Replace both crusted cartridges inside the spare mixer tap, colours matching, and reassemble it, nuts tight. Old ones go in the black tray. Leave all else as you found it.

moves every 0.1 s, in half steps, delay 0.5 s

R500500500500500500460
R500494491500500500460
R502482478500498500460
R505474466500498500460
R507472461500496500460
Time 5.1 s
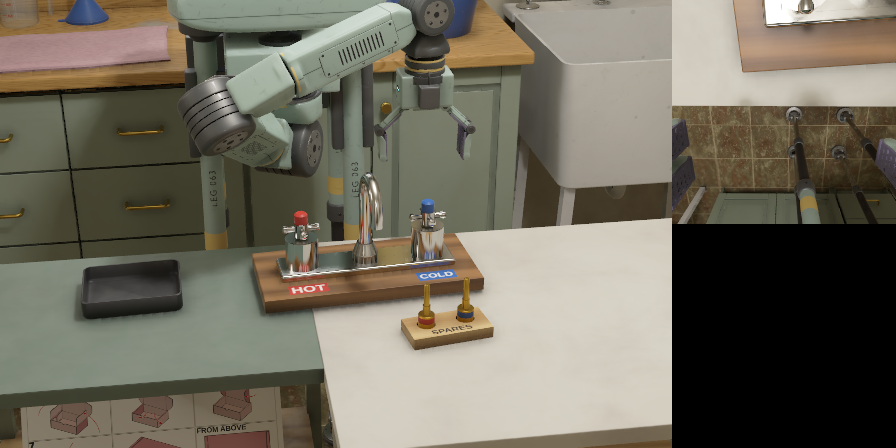C526 R536675662500600500401500488120e456646636

R506474454500496500460
R506476452500496500460
R506478450498498501462
R506482450498498501500
R506486450e504498500
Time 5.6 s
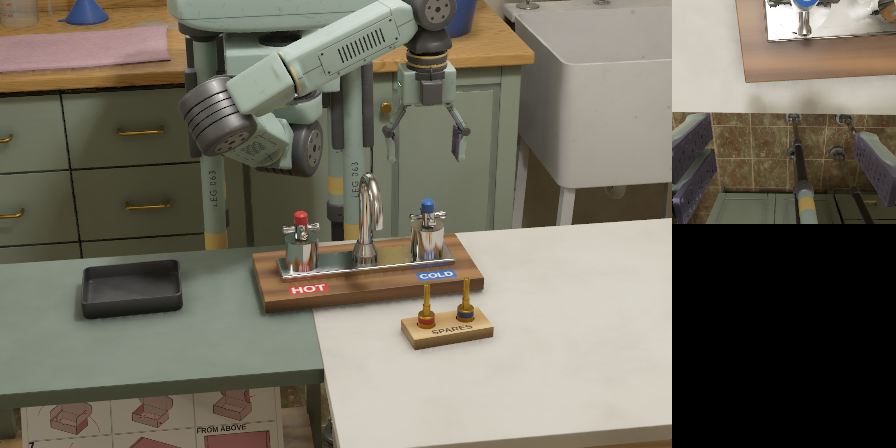C526 R537671657500600501401500487092e456646636

R506492447498498501500e502494504
R506496452497496499500e500492504
R506500454e501496502
R503502467500498500500e502498499
hold
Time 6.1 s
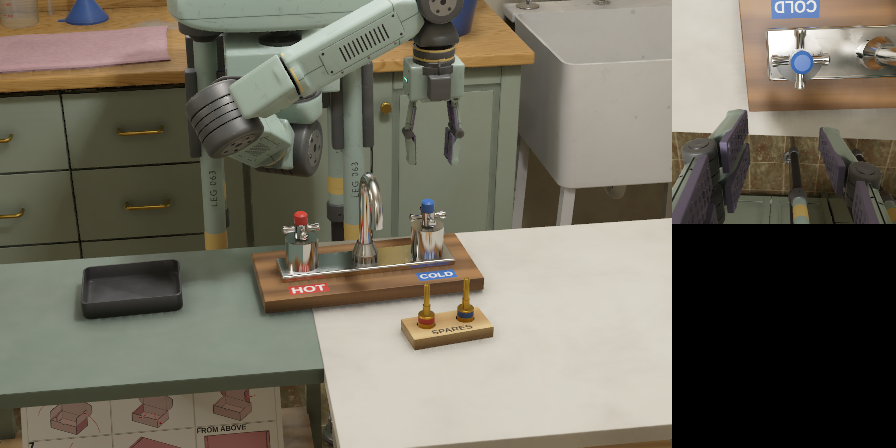C526 R538665645500600501401500484046e459647635

R501500497
hold
R500500500499500498494
R496512500
R487530500
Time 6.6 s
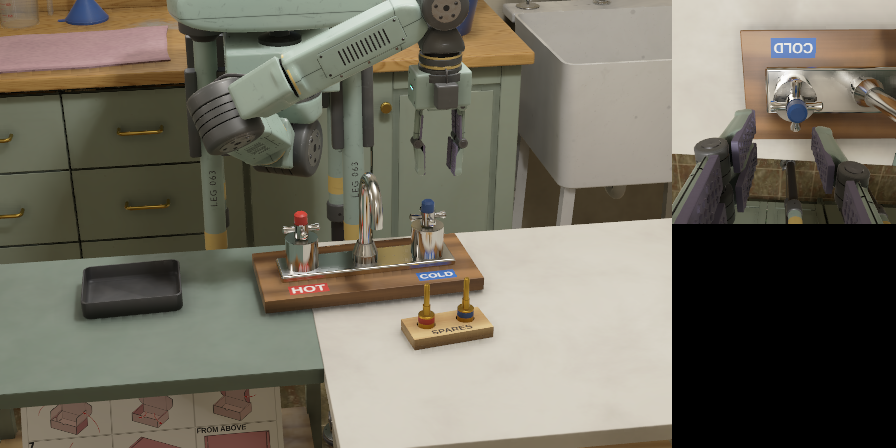C526 R539665634500600501402500482040e459646635

R483550498
R486564498
R493558499e478526496
R497542499e483508502
R498522501e489496506
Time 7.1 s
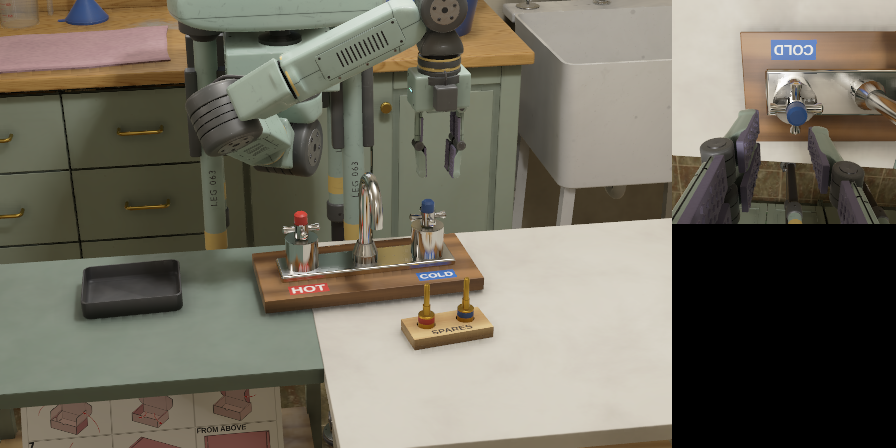C526 R539666634500600500402500482034e459646635

hold
hold
R500500500500498500500
R500500500
R500500500500500500474
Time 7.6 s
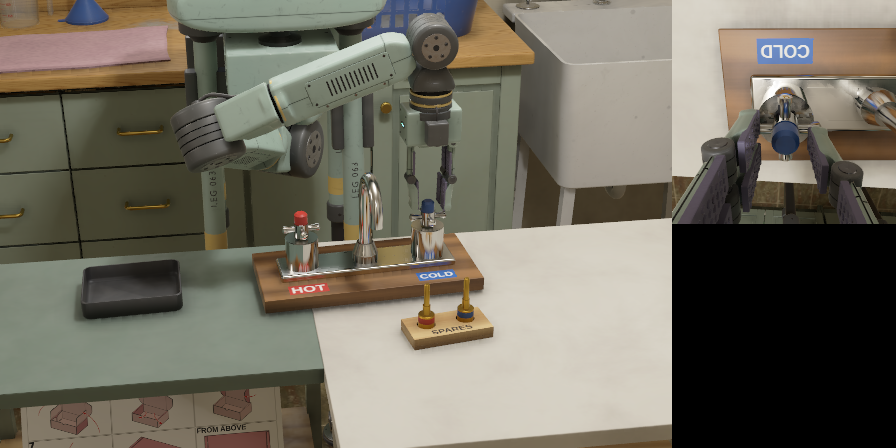C526 R536680633500600500402500482034e453653634

hold
R500498500
hold
R502498499
hold
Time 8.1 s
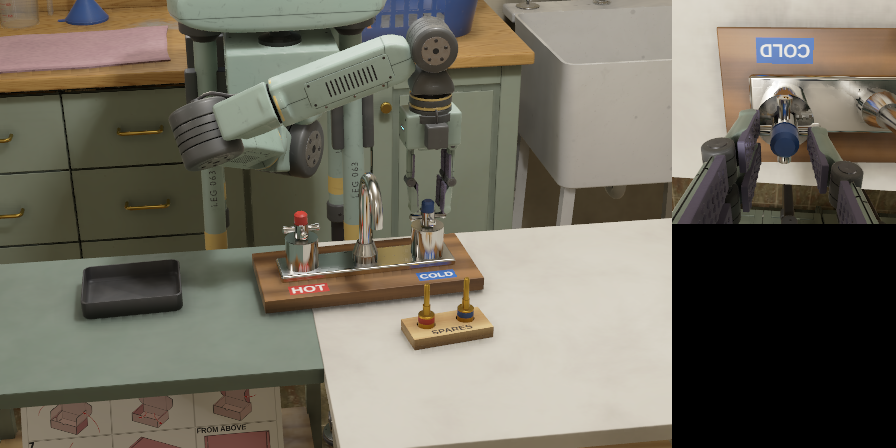C526 R536680633500600500402500481034e452652634

hold
hold
hold
R502492499
R502484499
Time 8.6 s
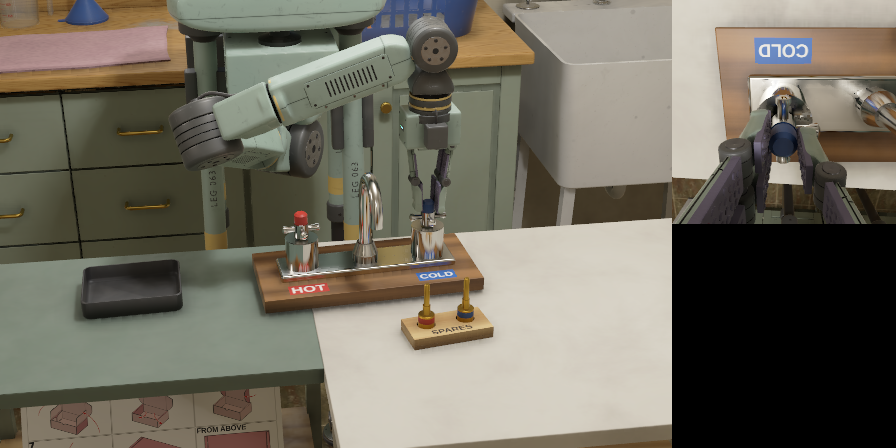C526 R536680633500600500402500482018e452652634

R504470500
R510456502
R535464507
R568476514
R593498519
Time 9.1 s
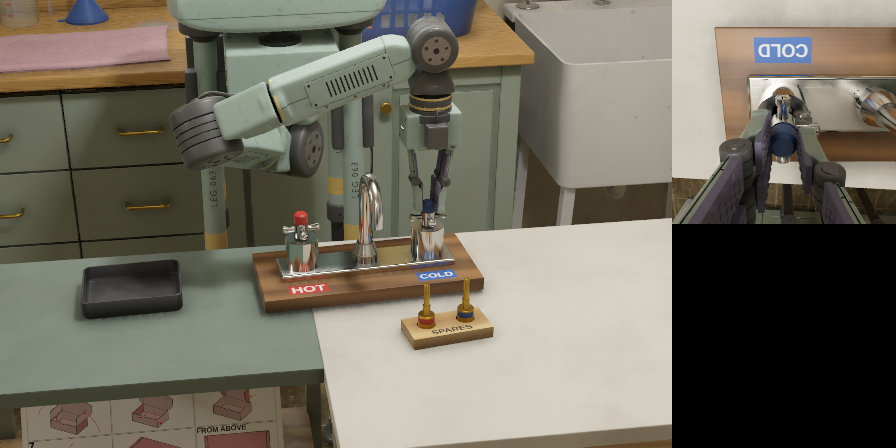C526 R536680633500600500402500482018e452652634

R603522521
R591552516
R574576513
R552594509
R533606508
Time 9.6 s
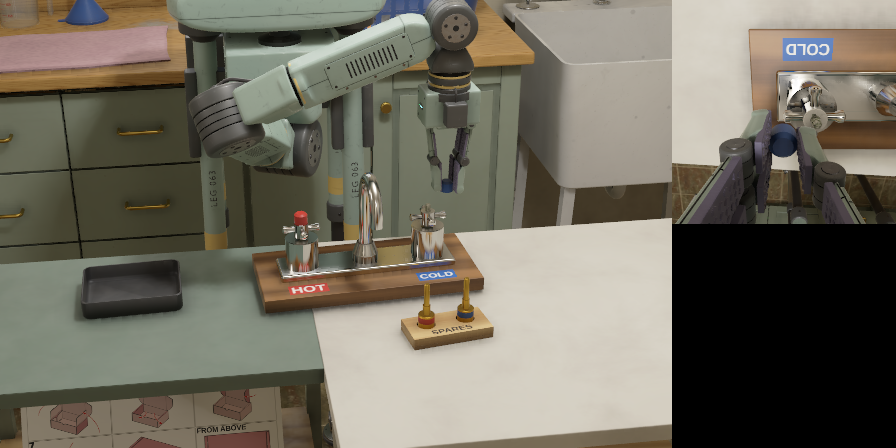C526 R546672635500600500402500482018e460647634

R518602504
R505588502
R500566500
R499544498
R500520500
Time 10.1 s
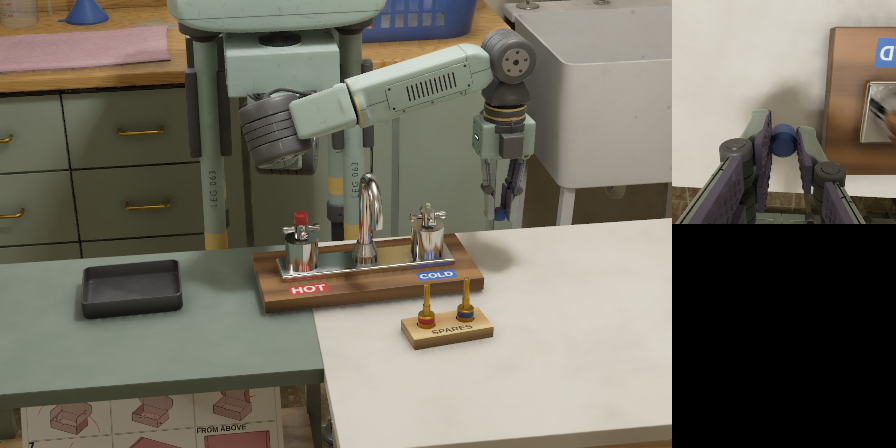C526 R565690639499600500402499482018e478650631

hold
hold
R500500500500500500540
R500500500500500500540
R500500500500500500540
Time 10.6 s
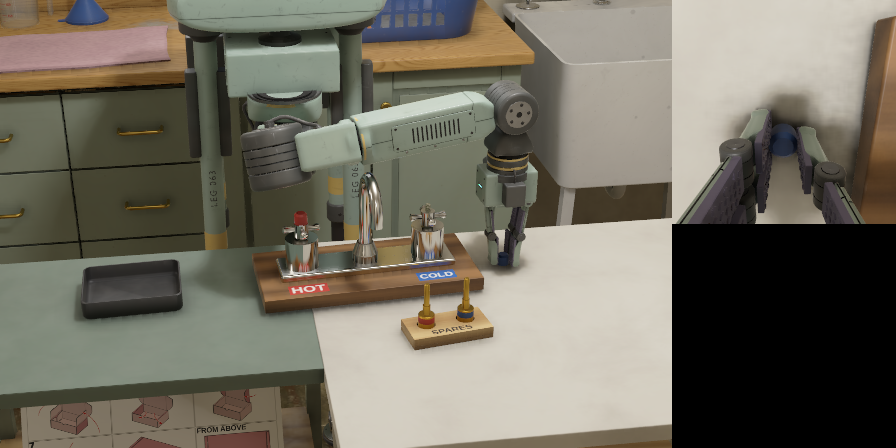C526 R567707639500600500402500482018e478659627

R500500500500500500540
R500500500500500500539
hold
hold
hold
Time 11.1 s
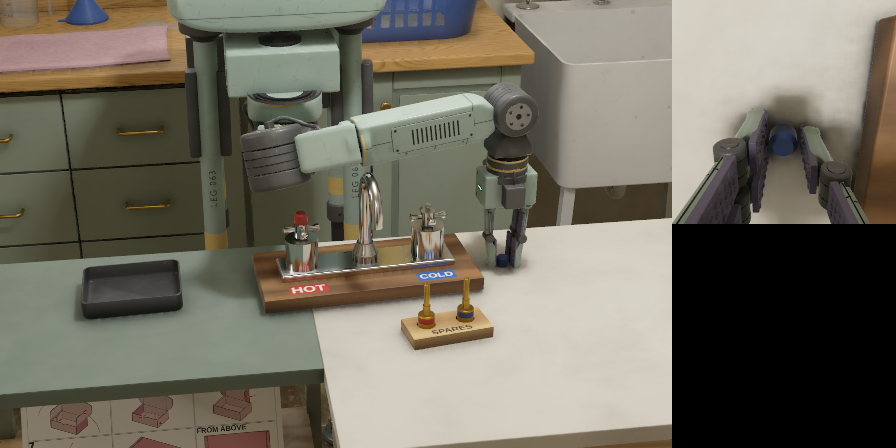C526 R567708639500600500402500482027e478660627

hold
hold
R500498500
R500484500
R500466500
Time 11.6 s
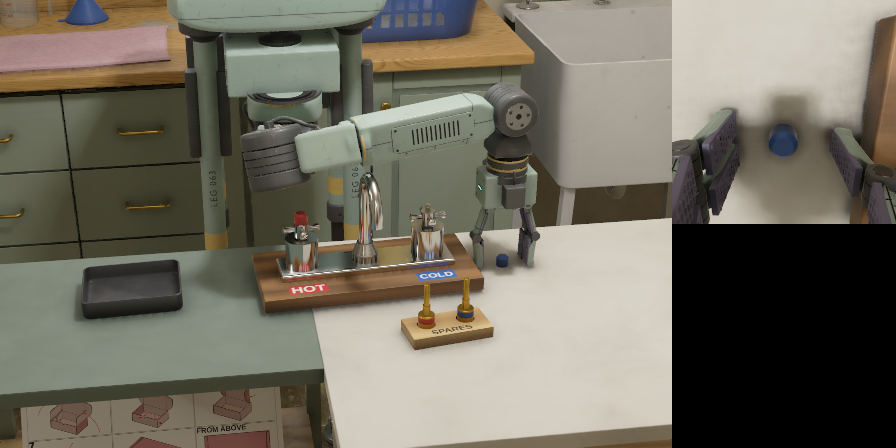C526 R567708639500600500402500482070e478660627

R497438499
R495416498
R486400498
R473398496
R452406491e466456522
R432420486
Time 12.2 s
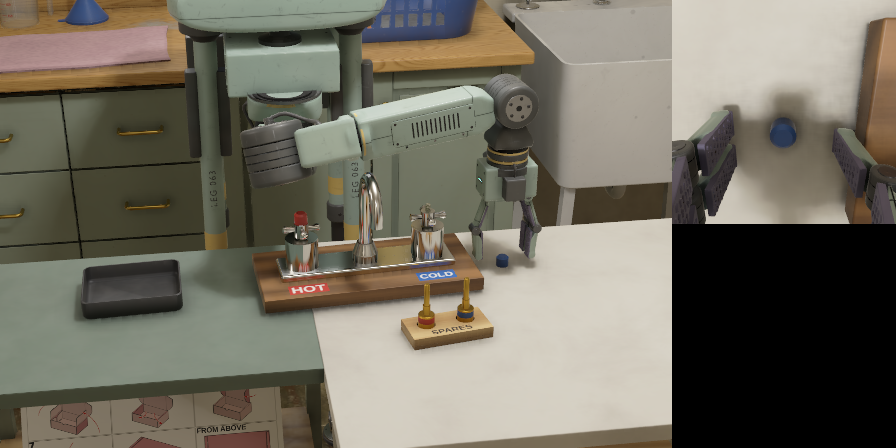C526 R567703639500600500402500482070e478658627

R412446482
R401470479
R407498481
R425522485
R455548492
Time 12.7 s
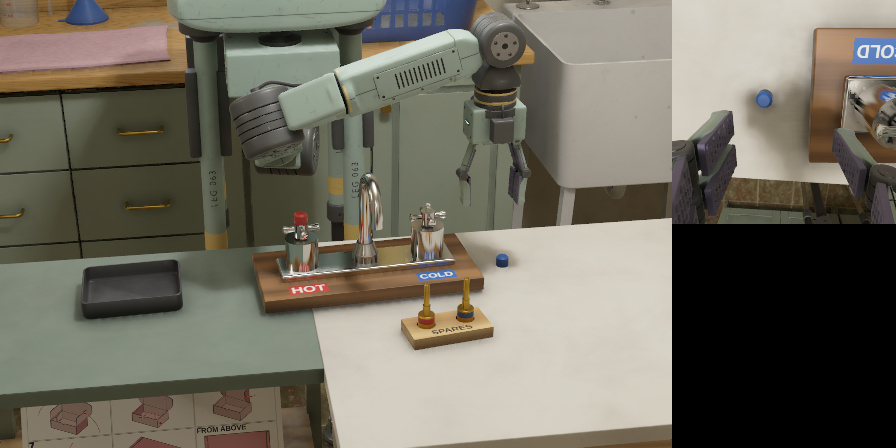C526 R559678638501600500402501482070e475648632

R482562496
R497554499
R500536500
R500518500
R500506500
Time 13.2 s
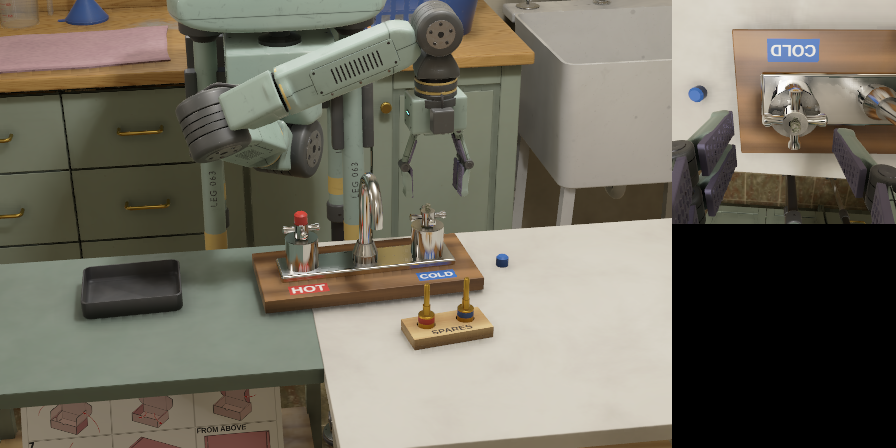C526 R537676634501600500402501482070e455649635

hold
hold
R500500500500500500474
hold
hold
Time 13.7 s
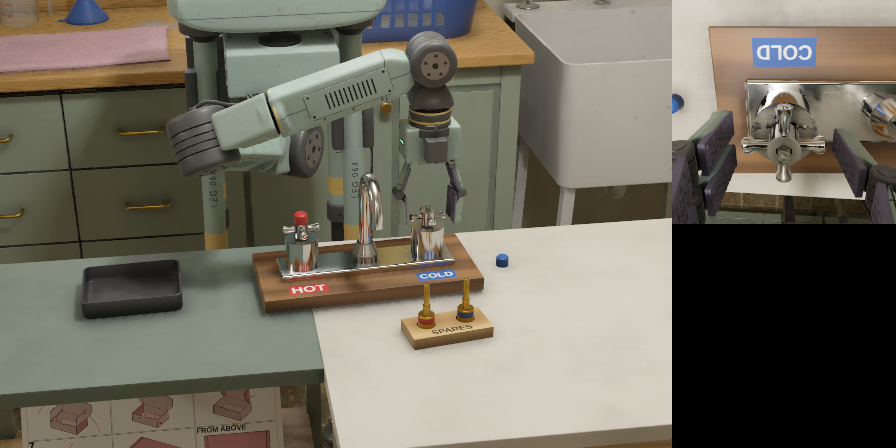C526 R536686633500600500402500482070e451655633

hold
hold
hold
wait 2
R503496501
R503484501
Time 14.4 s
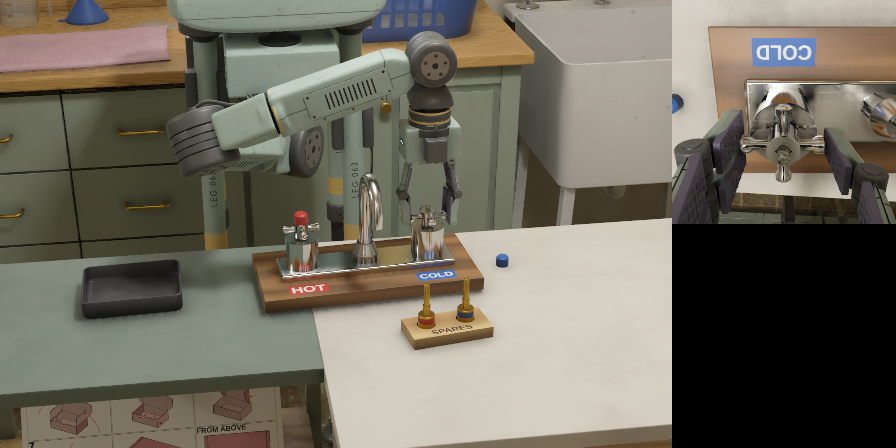C526 R536686633500600500402500482057e451655633

R503468501
R501454502
R501448502
R504444503
R512432505
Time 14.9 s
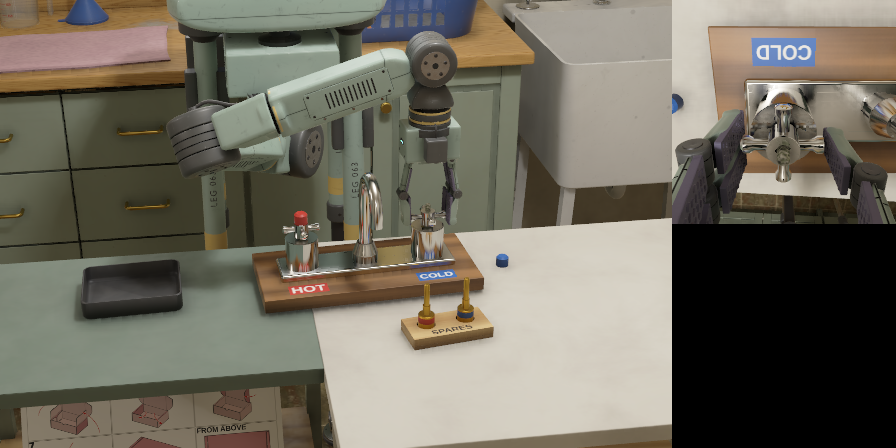C526 R536686633500600500402500482056e451655633

R541444515
R570470522
R589502528
R599508534e586476501
R602510535
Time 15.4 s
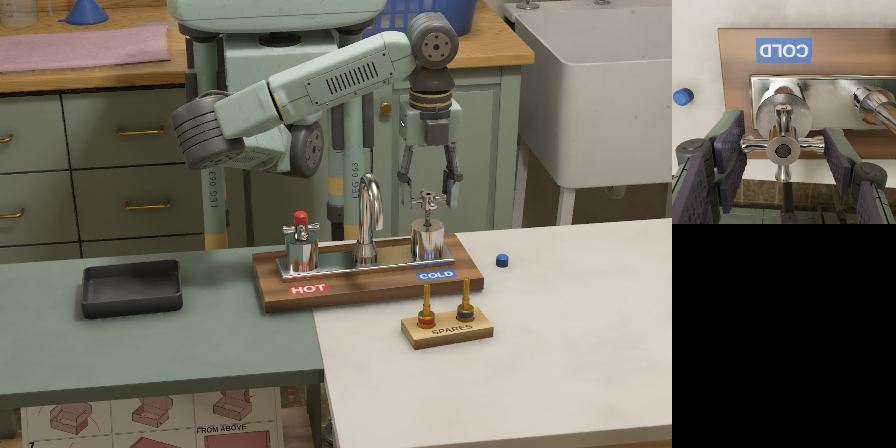C526 R536677633500600500402500482055e453651634

R602514535
R597534531
R586552527
R570572522
R554588517
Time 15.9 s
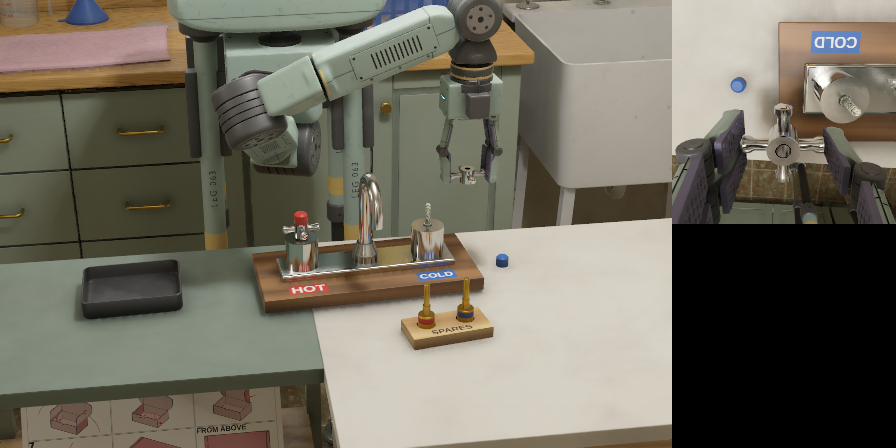C526 R554670639499600500402499482055e471643635

R535602511
R519602506
R508590503
R503572501
R499550498
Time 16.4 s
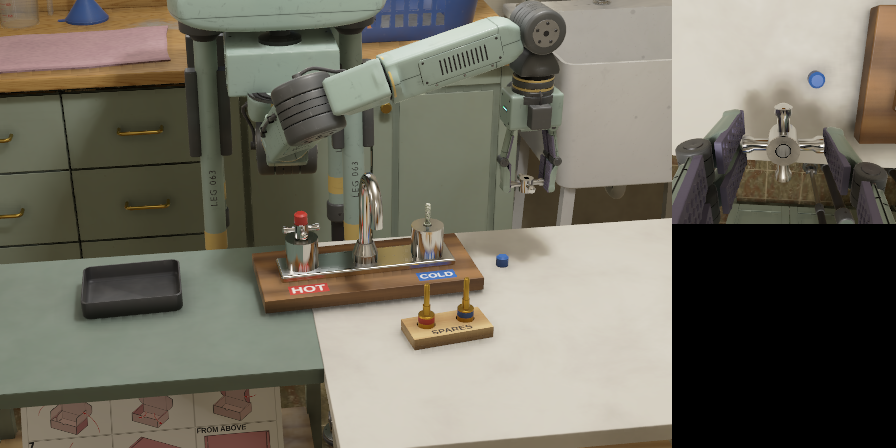C526 R577680647499600500402499482055e492644635

R499528498
hold
hold
R500502500500500500514
hold
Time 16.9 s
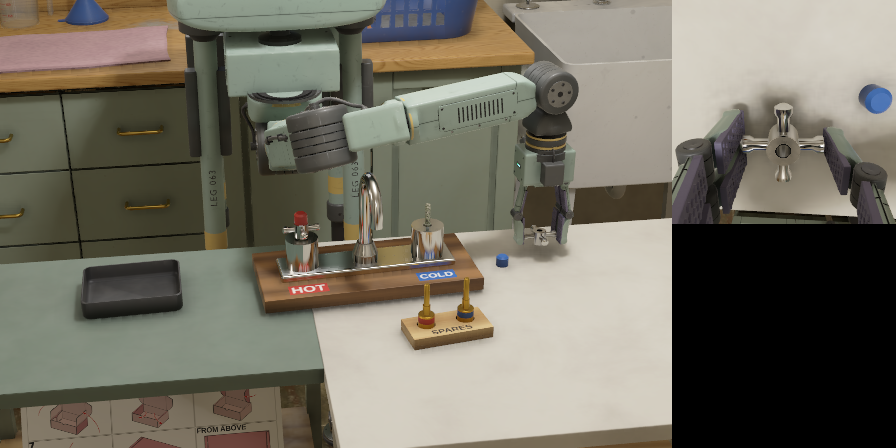C526 R583704649500600500402500482055e495655630

hold
hold
hold
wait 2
R500500500
R500498500
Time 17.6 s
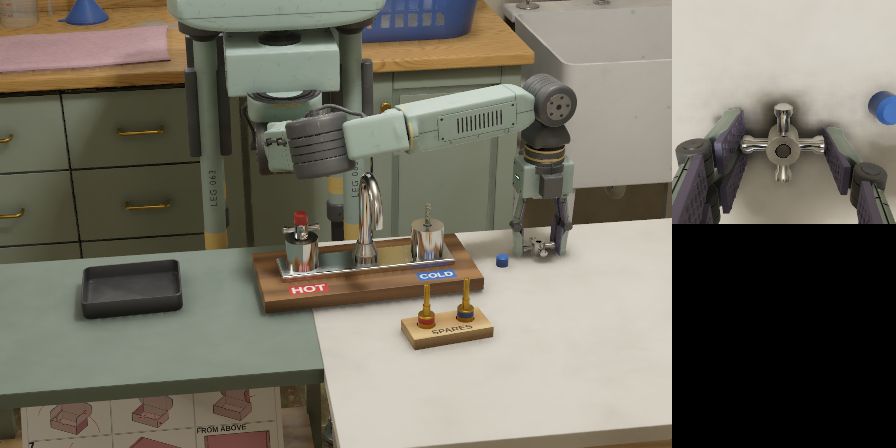C526 R583708648500600500402500482057e495656630

R500484500
R500466500
R498440501
R495420498
R486404494
R470402491
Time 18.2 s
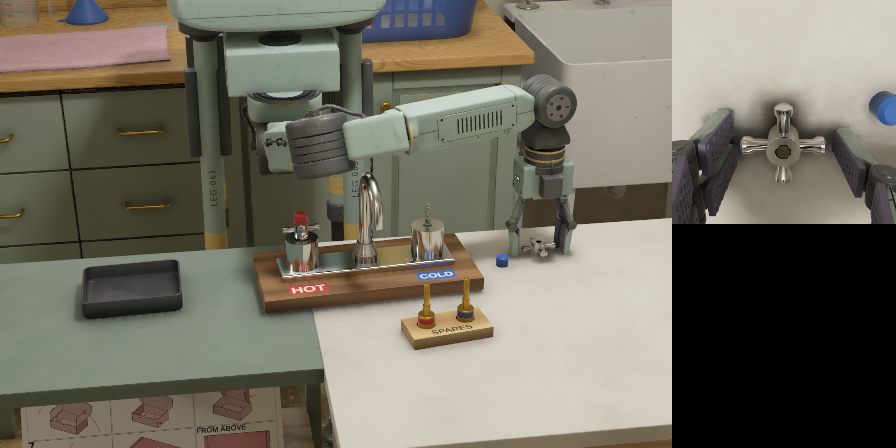C526 R583708648500600500402500482070e495656630

R451412485e461458516
R434426478
R416444472
R405464468
R399482467
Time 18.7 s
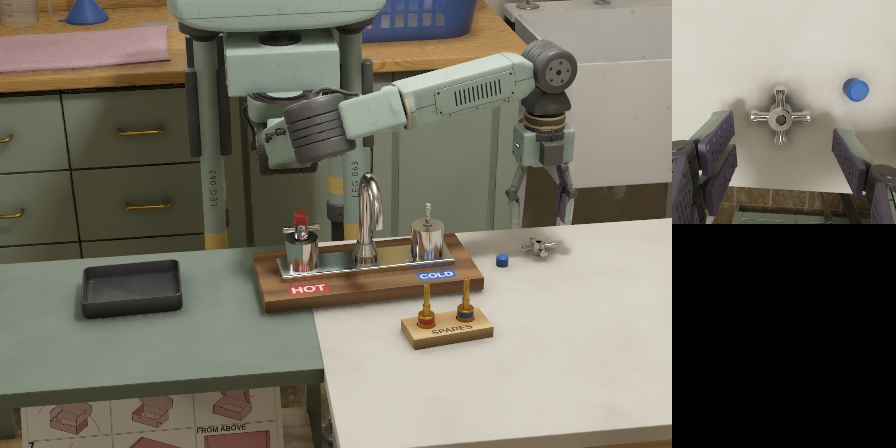C526 R581691648500600500402500482070e494649633

R399494467
R398504465
R402514467
R425534473
R453554484
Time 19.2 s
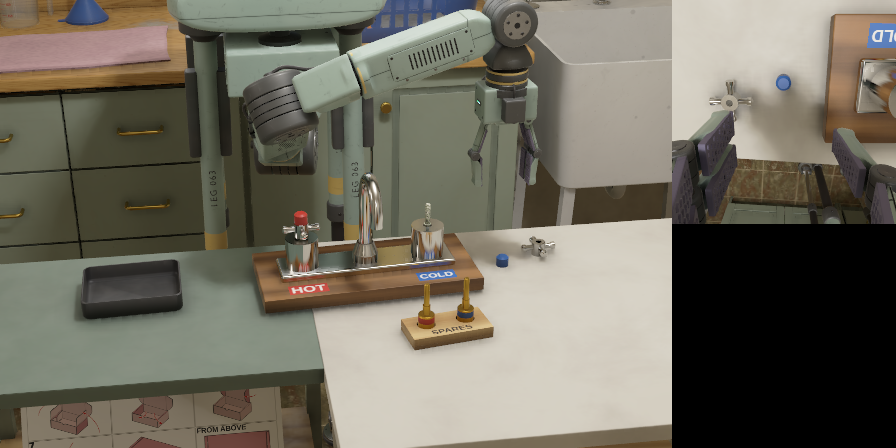C526 R563674642501600500402501482070e478643634

R480572492
R493576499
R500558500
R500536500
R500518500
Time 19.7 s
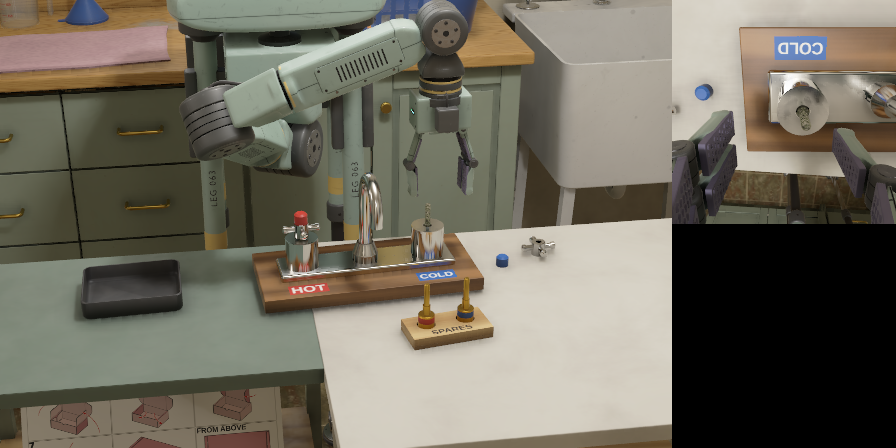C526 R539676634501600500402501482070e455649634

hold
hold
R500498500500500500471
hold
hold
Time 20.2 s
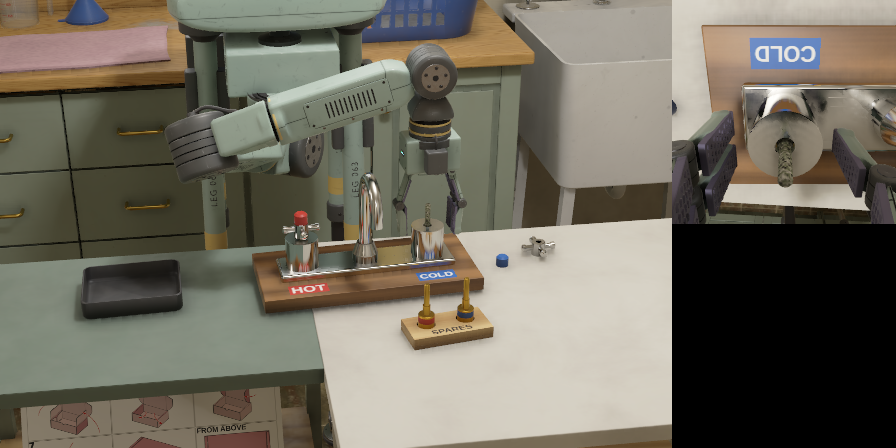C526 R536691633500600500402500482070e450657632

hold
hold
hold
hold
hold
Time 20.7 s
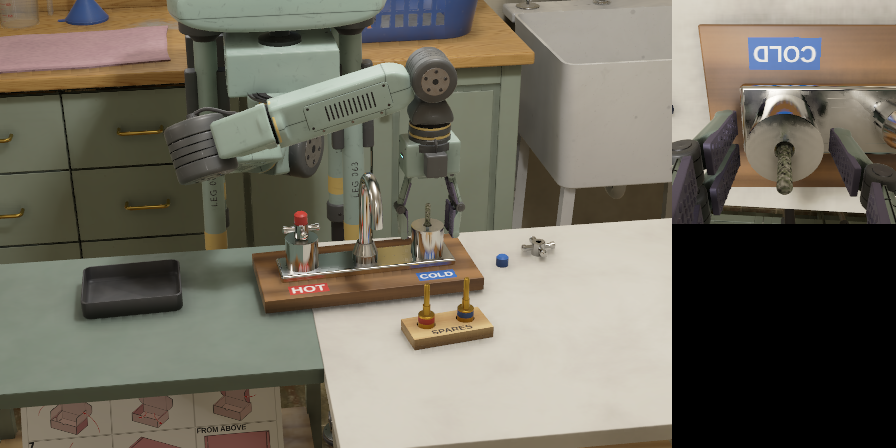C526 R536692633500600500402500482062e450658632

hold
hold
hold
R500488500
R500468500
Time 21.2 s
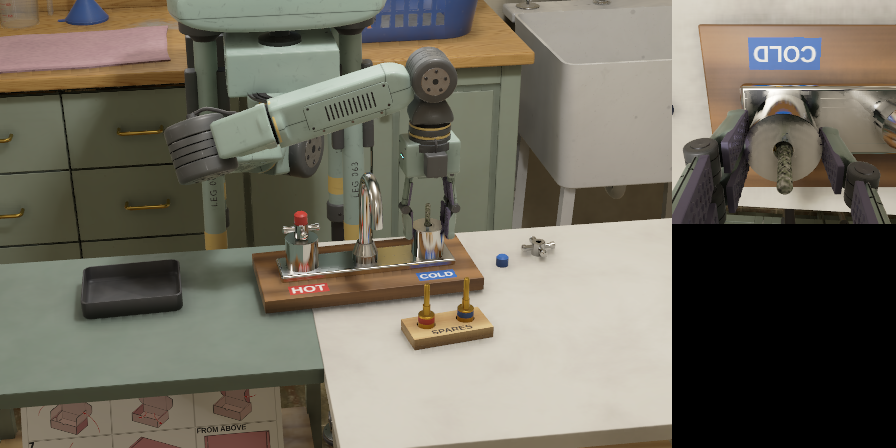C526 R536692633500600500402500482049e450658632

R500450500
R500442500e510466511
R500430500e515458515
R500416500
R518422495500508500500
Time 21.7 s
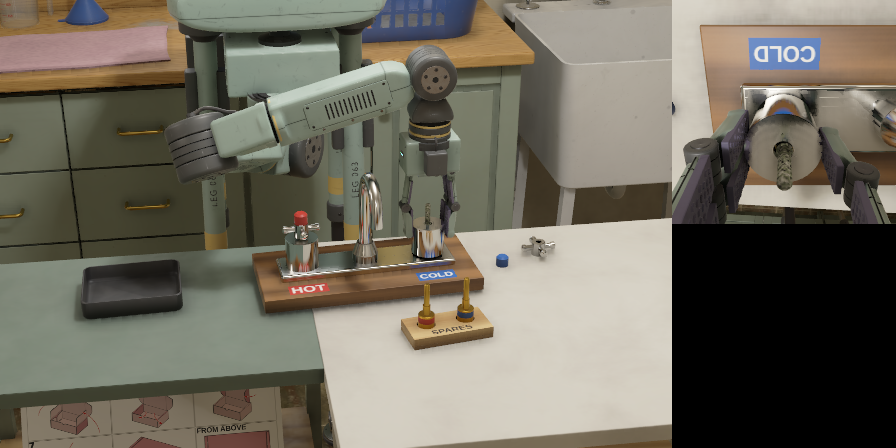C526 R536690633500600500402500482049e450657632

R543440487500516500500
R569468478501522502500
R591492471498524501500
R596516468497524499500
R594536469499524498500
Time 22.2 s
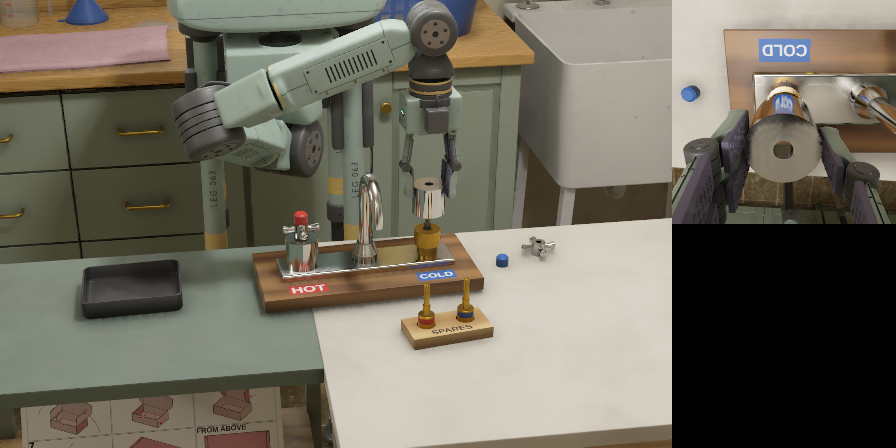C526 R536672633501600500402500482049e453649635

R583560473499526498500
R568580478499524498500
R546594485499524498500
R528604488499524498500
R515598494499520498500
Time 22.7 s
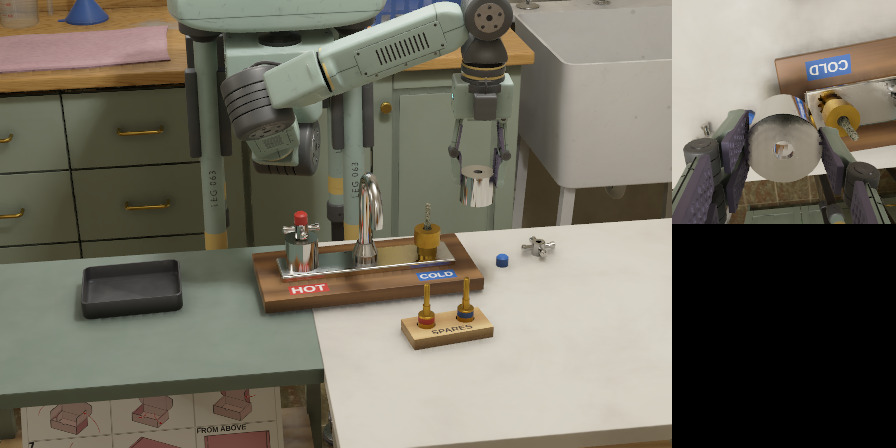C526 R556668627499600500400499502049e472641636

R505584497499514498500
R500558500
R498538501
R500518500
hold
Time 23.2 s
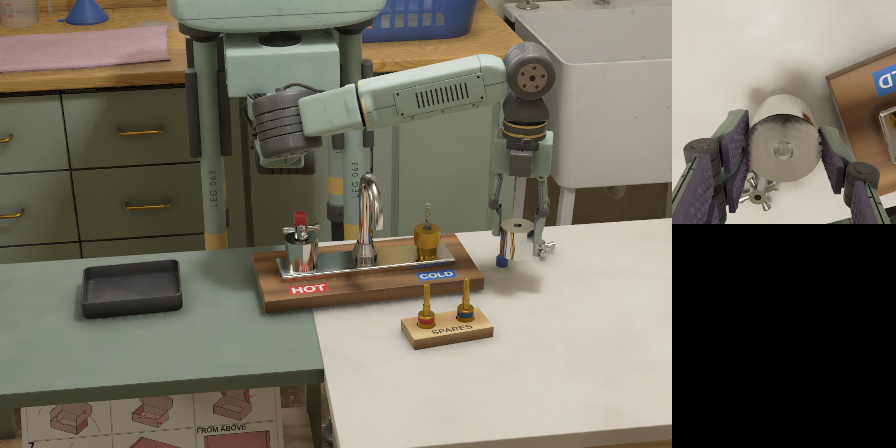C526 R569690622499600500403499524049e482648632

R500502500
hold
R500502500500500500514
hold
hold
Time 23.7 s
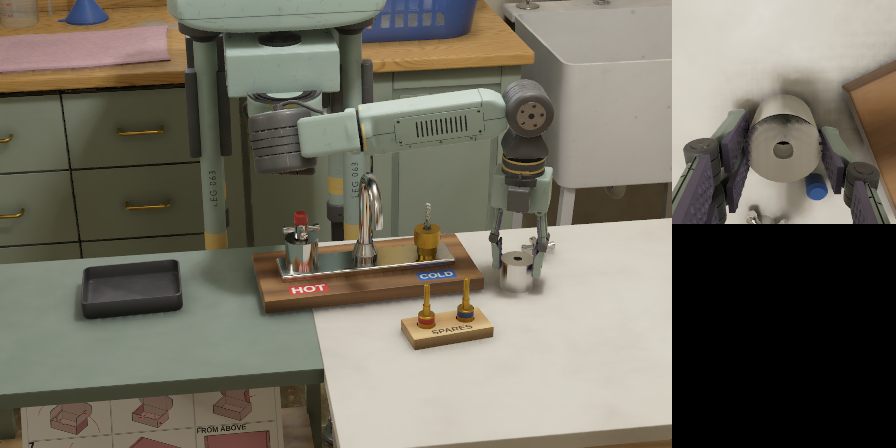C526 R570701622500600500404500528049e481654629

R500500500
hold
R500490500
R500474500
R500454500500506500500
R498436501500514500500
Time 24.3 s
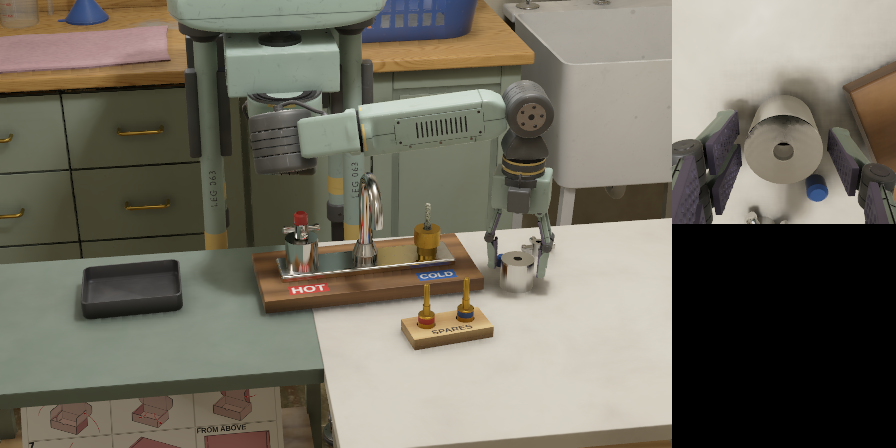C526 R570702622500600500404500528063e481654629

R491424505500524500500
R481424507500532500500e494470514
R467430510500536500500e480478510
R453440513500538500500e464476512
R440454520500538500500
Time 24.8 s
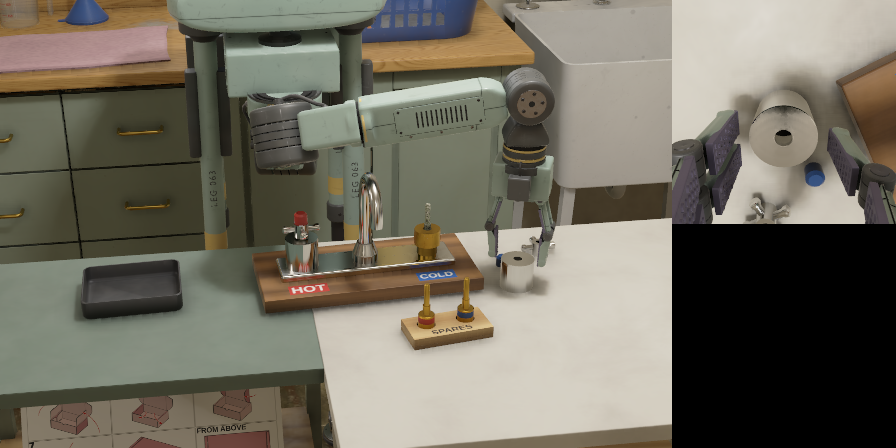C526 R570695622500600500405500531063e481652630

R432466522501538502500e440480515
R427478524501538502500e437502504
R427490524501536502500e432510504
R426502523500536500500
R424510523501538502500
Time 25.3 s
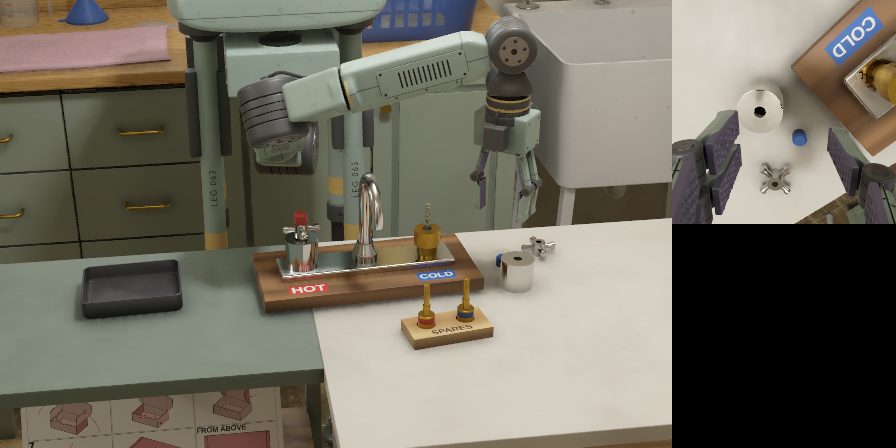C526 R562677625500600500418500557063e477644634

R442530519503538501500
R465556511503538501500
R483574507501534502500e471530492
R495574503500530500500e487546480
R500566500500522500500e492542480
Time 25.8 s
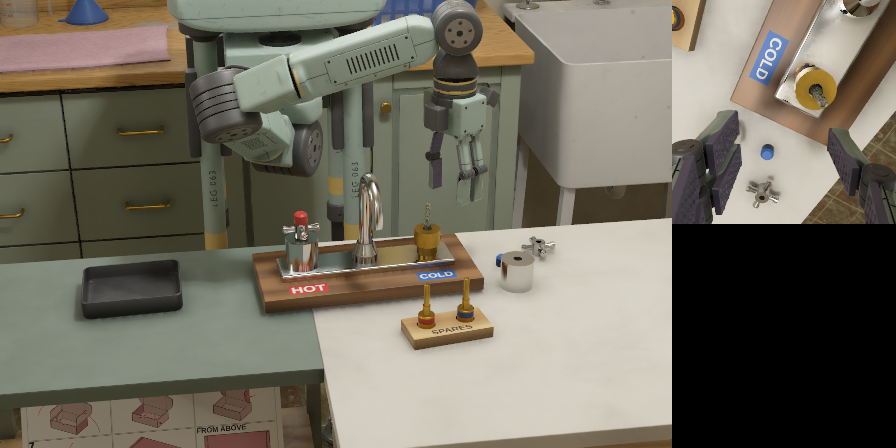C526 R543673631500600499442501581063e459643637

R502546499
R500526500
hold
hold
hold
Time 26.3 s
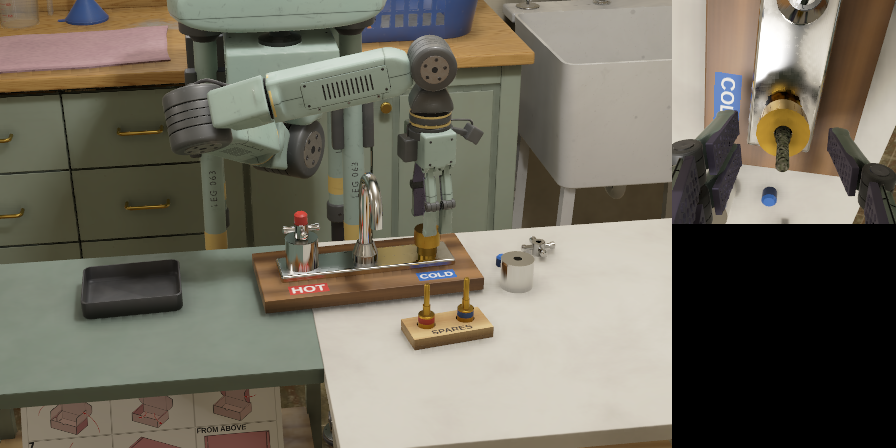C526 R536689634500600500470500595063e448648637

R500500500500500500466
hold
hold
hold
hold
R500500500
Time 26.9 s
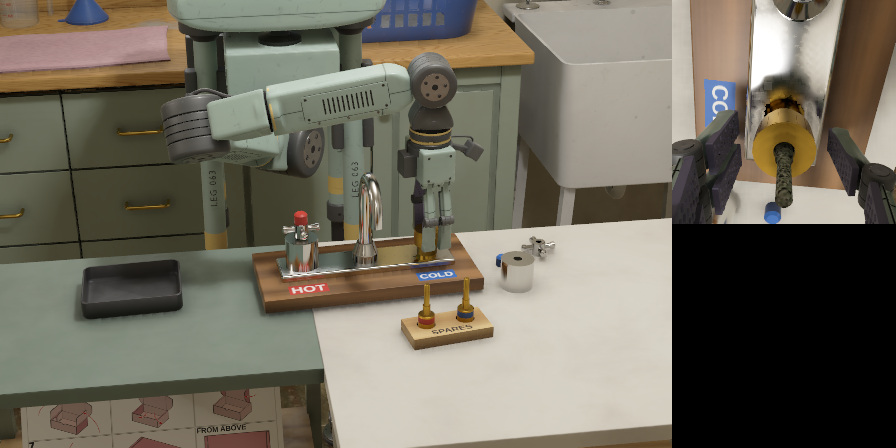C526 R536694633500600500472500596063e448651636

hold
hold
hold
hold
R500500500500490500500
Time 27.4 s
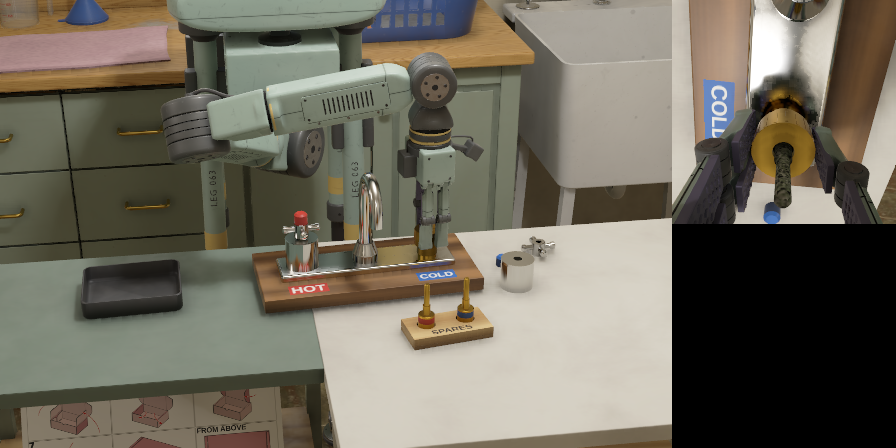C526 R536694633500600500472500596040e448651636

R500500500500452500500
R500500500500410500500
R500500500500390500500e510542479
R500500500500384500500e506522490
R500500500500386500500e500500500
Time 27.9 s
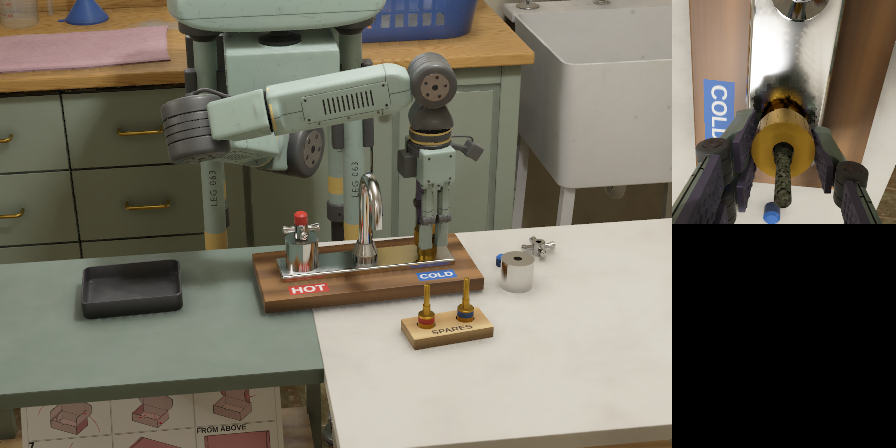C526 R536694633500600500471500596039e448651636

R502500499501386502500e501504497
R502500499501386502500e501494502
R502500499501384502500e503496501
R500500500501388502500e502500499
R500500500501386502500e503496501
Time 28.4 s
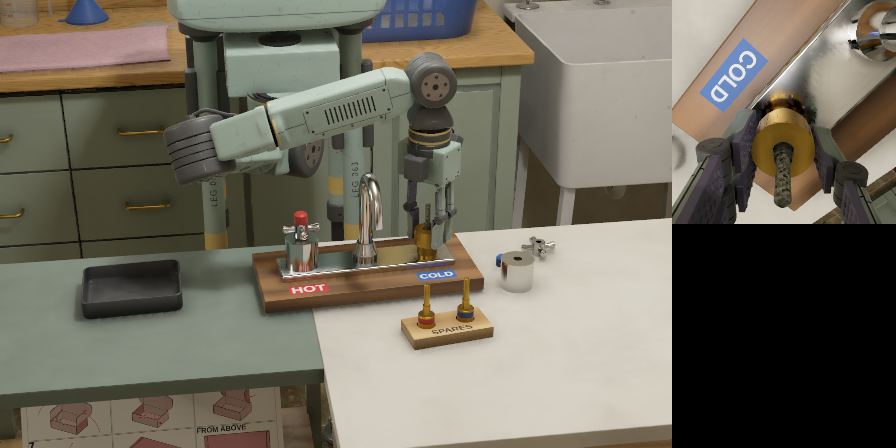C526 R536694633500600500414500551039e449658632

R500500500501386502500e505502497
R503500501499396503500
R501500502498434501500
hold
hold
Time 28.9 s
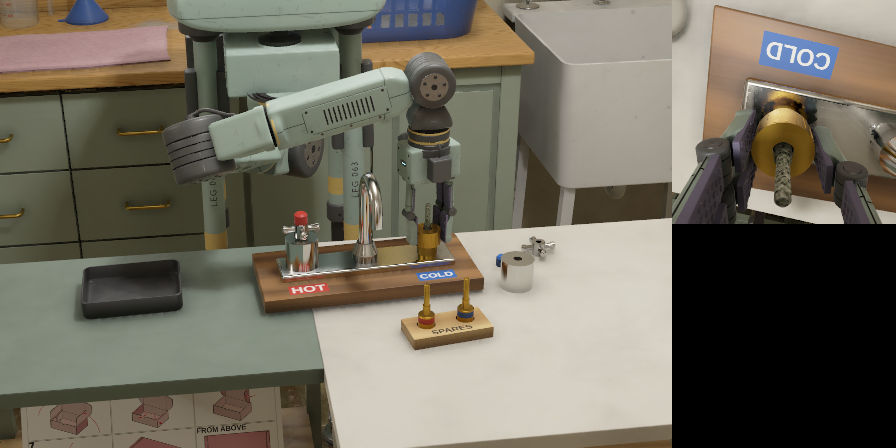C526 R536694633500600500412500453039e449658632

R501500502500500500510
R501500502500500500509
hold
R500500500498500501500
hold
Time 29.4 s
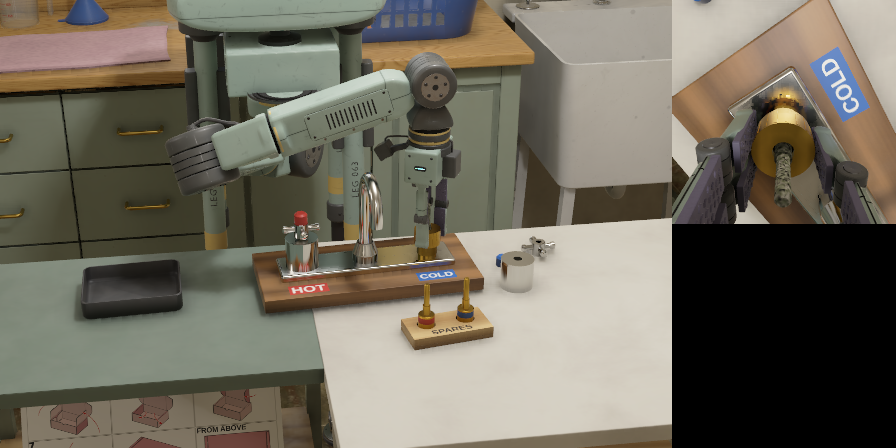C526 R536694633500600500462500407039e450661631

R500500500500526500500
R500500500500568500500
R500500500500596500500
R500500500500606500500e485448528
R499500498499606498500
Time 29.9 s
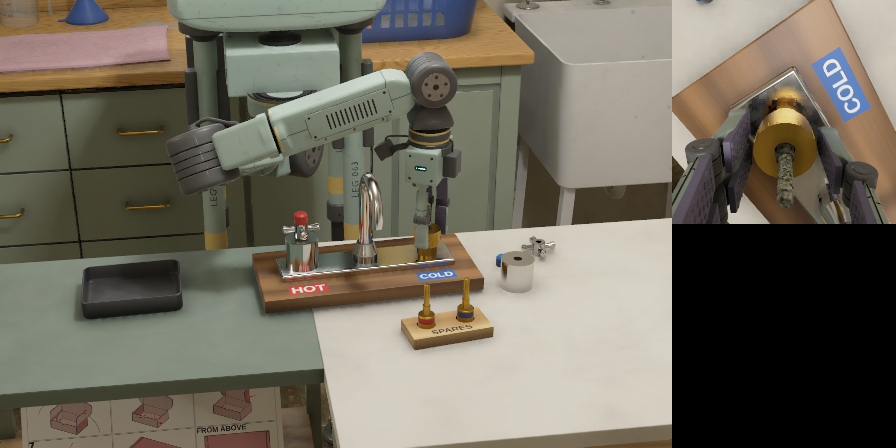C526 R536694633500600500463500407048e450661631

R499498498499608498500e492474515
R500498500499606498500e497490506
R500502500500606500500e500500500
R500502500500606500500e502502499
R500500500500608500500e500498500
